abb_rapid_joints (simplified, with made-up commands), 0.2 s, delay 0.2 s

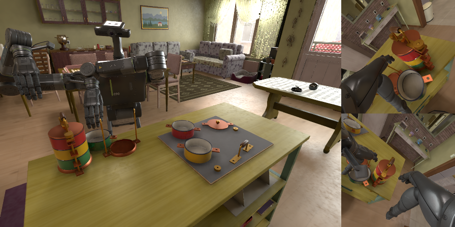R joints 107 82 -45 119 101 -100 26, 369 -354 275, 0 0 -100, 97 25 0, 96, tips 15 -12 123, 21 106 124, 4 106 125, -13 107 122, -28 104 102. L joints 125 -9 -93 95 77 -89 104, 412 -169 136, 0 0 -100, -100 3 0, 96, tips 15 32 111, 21 -125 111, 4 -126 112, -13 -126 109, -30 -121 88. Torso joints 169. Base. Camera 1186 -70 508, -85 30 -43, 33 94 1
T_ROB_R: MoveAbsJ [107.5,82.3,-45.3,119.1,101.3,-100.4,25.7], v10, fine, tool0;
T_ROB_R: g_MoveTo 96.0;
T_ROB_R: Set_thumb [14.9,-12.0,123.1];
T_ROB_R: Set_index [21.1,105.6,124.2];
T_ROB_R: Set_middle [3.9,106.3,125.3];
T_ROB_R: Set_ring [-12.5,106.7,121.6];
T_ROB_R: Set_little [-28.2,104.4,102.2];
T_ROB_L: MoveAbsJ [125.0,-9.4,-92.8,95.4,77.4,-89.3,103.7], v10, fine, tool0;
T_ROB_L: g_MoveTo 96.0;
T_ROB_L: Set_thumb [14.8,31.8,110.9];
T_ROB_L: Set_index [21.1,-125.0,111.1];
T_ROB_L: Set_middle [4.1,-125.6,112.2];
T_ROB_L: Set_ring [-12.6,-125.6,109.1];
T_ROB_L: Set_little [-29.6,-121.2,88.1];
Set_torso [169.0];
Set_base [0.0,0.0,0.0];

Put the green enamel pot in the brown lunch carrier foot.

T_ROB_R: MoveAbsJ [107.6,82.2,-45.2,119.0,101.3,-100.6,25.7], v10, fine, tool0;
T_ROB_L: MoveAbsJ [118.2,-9.9,-93.8,97.0,70.7,-90.8,105.9], v150, fine, tool0;
T_ROB_L: Set_thumb [14.9,31.8,110.9];
T_ROB_L: Set_index [21.0,-125.0,111.1];
T_ROB_L: Set_middle [4.2,-125.0,112.8];
T_ROB_L: Set_ring [-12.5,-126.0,109.1];
T_ROB_L: Set_little [-29.5,-121.4,88.1];
Set_torso [168.0];
